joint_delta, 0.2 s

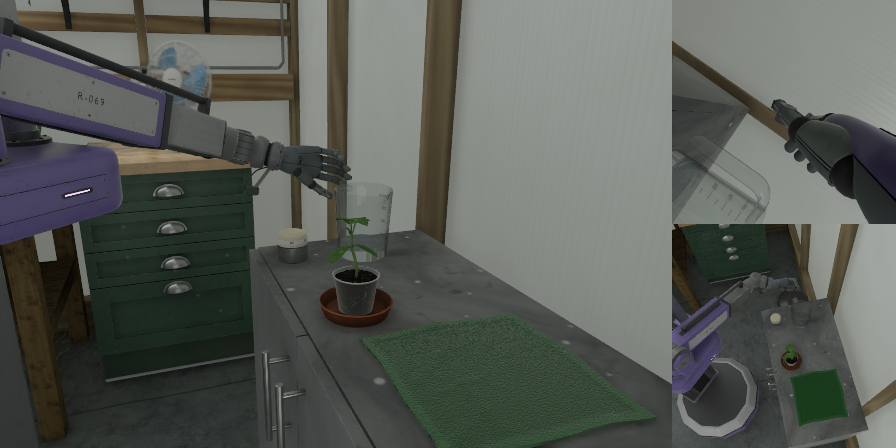R joints -89 73 142 -83 -59 13, 263 668 937, 96 -18 -22, 15 98 -14, 0, tips 64 96 80, 23 89 110, 5 93 116, -14 87 111, -33 76 96. Torso joints 698. Camera 738 -324 1183, -41 86 -30, 90 43 0

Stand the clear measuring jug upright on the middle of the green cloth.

R521479503483518522500t501500500i500501500m500500500r500500500l500500500
